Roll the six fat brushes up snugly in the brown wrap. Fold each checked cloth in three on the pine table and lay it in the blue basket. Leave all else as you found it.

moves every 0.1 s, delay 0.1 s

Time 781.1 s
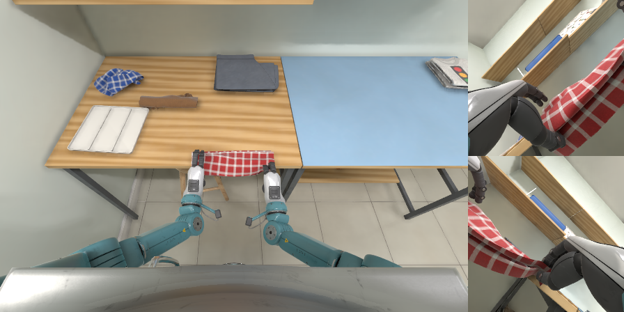C557 R534666342500554584500416554001t516539623i521555625m504555625e572612252 L475669348500554584500584446071t515496624i521410625m504409625e443611259 E500557

L500498497t500495500i500505500m500505500
L500499497t500496500i500505500m500505500
L500499496t500498500i500501500m500501500
L500498496t500493500i500504500m500503500
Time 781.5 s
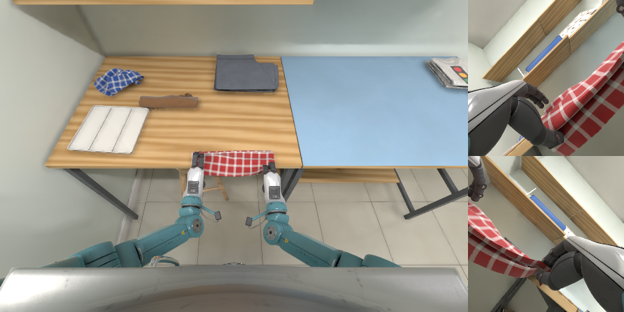C557 R534666342500554584500416554001t516539623i521555625m504555625e572612252 L475669347500554584500584446061t515491624i521415625m504414625e441611257 E500557

L500498496t500496500i500505500m500505500
L499499497t500496500
L499499497t500497500i500505500m500505500
L500499498i500502500m500501500
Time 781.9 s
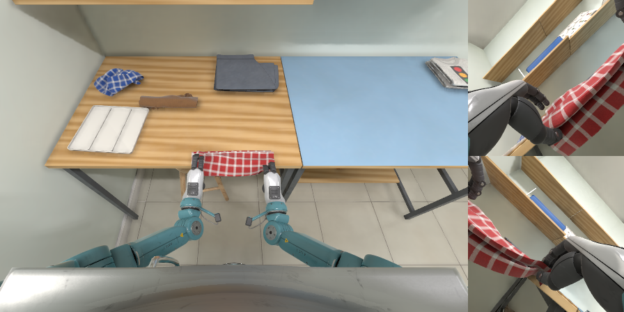C557 R534667342500554584500416554001t516539623i521555625m504555625e572612252 L475668345500554584500584446051t515486624i521420625m504420625e439611256 E500557

Lt500492500i500505500m500502500
Lt500499500i500501500m500501500
Lt500495499i500505499m500504499
Lt500503500i500499500m500501500
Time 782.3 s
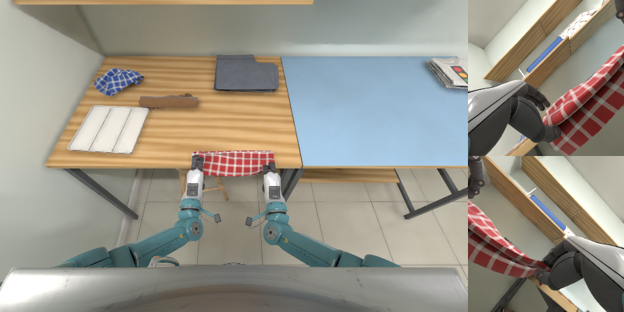C557 R534666342500554584500416554001t516539623i521555625m504555625e572612252 L475668345500554584500584446044t515482624i521424625m504423625e439612256 E500557

hold
R500499500
Re506505498 L500499500e494506497
Re510510496 Le489510495
Re512513494 Le486514494
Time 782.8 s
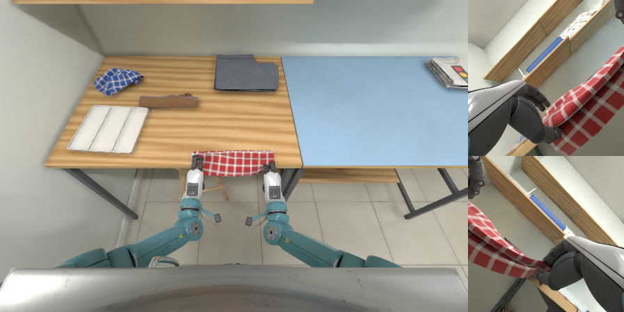C557 R534664342500554584500416554001t516539623i521555625m504555625e574612251 L475666345500554584500584446047t515484624i521423625m504422625e437612254 E500557

Re513515494 Le486515494
R500499500e513517493 Le485517493
Re513518493 L500499500e485518493
Re513519494 Le486519494
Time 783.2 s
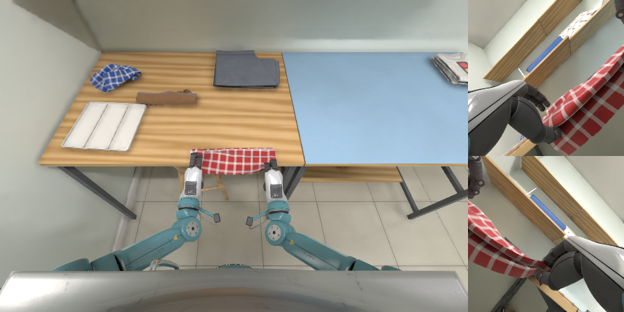C557 R534656339500554584500416554001t516539623i521555625m504555625e580611246 L475657342500555584500584445047t515484624i521423625m504422625e431611249 E500557

Re512520494 Le487520494
Re511520494 L500499500e488520495
Re510520495 Le489520495
Re509519495 Le490520496
